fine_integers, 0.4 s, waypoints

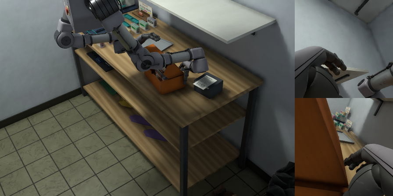R 467 -68 64, -18 31 -93, 27 93 26, 96, tips 15 -11 123, 26 102 126, 5 104 125, -16 104 122, -40 101 104. L 318 -7 255, 54 -80 -26, -43 0 -90, 79, tips 15 -1 124, 25 -94 125, 5 -94 125, -15 -94 122, -38 -94 107. Base. Camera -238 -1514 1205, 25 74 -63, 93 -36 -6
46728,-6846,6424,-3564,-28638,-4291,9600,1489,-1078,12341,2556,10197,12559,500,10430,12482,-1592,10425,12196,-3953,10115,10369,31835,-679,25462,-10960,21183,-18167,7853,1511,-54,12402,2480,-9377,12513,500,-9437,12515,-1502,-9430,12195,-3786,-9356,10738,0,0,0

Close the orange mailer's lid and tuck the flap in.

46678,-6830,6397,-3567,-28649,-4289,9600,1505,-1085,12310,2538,10403,12537,500,10450,12480,-1606,10374,12190,-3926,10037,10359,30615,-862,20838,-10999,20374,-17148,8079,1526,128,12406,2477,-9395,12511,500,-9456,12515,-1497,-9362,12187,-3800,-9357,10762,-12,-5,0
